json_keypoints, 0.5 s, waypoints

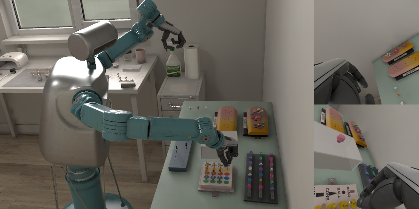R 622 -443 63, 5 3 -100, 88 47 6, 0, tips 16 39 125, 16 55 126, 6 43 69. L 515 83 336, 0 0 -100, -100 0 0, 7, tips 18 -31 106, 18 -63 108, 7 -43 74. Base. Camera 338 -1524 879, 4 89 -45, 99 -9 -9
{"right": {"points": [615.7, -446.7, 182.5, 613.1, -448.1, 62.1, 630.7, -438.7, 63.3], "thumb": [15.5, 38.6, 124.9], "index": [16.4, 54.9, 126.2], "middle": [6.3, 43.2, 69.3]}, "left": {"points": [514.6, 83.5, 456.0, 501.2, 83.3, 335.9, 528.6, 83.2, 336.0], "thumb": [17.5, -30.6, 106.3], "index": [17.9, -62.9, 107.9], "middle": [6.6, -43.2, 73.6]}, "base": [0.0, 0.0, 0.000]}

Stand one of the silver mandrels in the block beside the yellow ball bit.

{"right": {"points": [615.6, -446.8, 177.0, 612.9, -448.2, 56.7, 630.5, -438.8, 57.8], "thumb": [15.3, 35.9, 125.2], "index": [16.1, 57.8, 126.6], "middle": [6.4, 43.2, 69.6]}, "left": {"thumb": [17.4, -30.4, 106.5], "index": [18.5, -63.0, 107.9], "middle": [6.6, -43.2, 73.4]}, "base": [0.1, -0.3, 0.000]}
